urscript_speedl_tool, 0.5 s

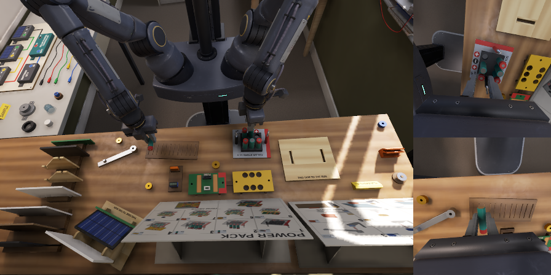R -298 738 421, 6 100 -1, 100 -6 4, 17. L 74 699 440, -7 100 0, 9 1 -100, 27. Base. Camera 1659, -10 87 49, 99 11 0

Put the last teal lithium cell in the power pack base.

speedl(in_tool([0.000, 0.187, -0.072, -0.60, -0.27, -1.34]), a=5) # right
rq_move(255) # right
speedl(in_tool([-0.105, -0.018, -0.092, 0.33, -0.62, -1.41]), a=5) # left
rq_move(177) # left
set_base([0.000, 0.000, 0.000])
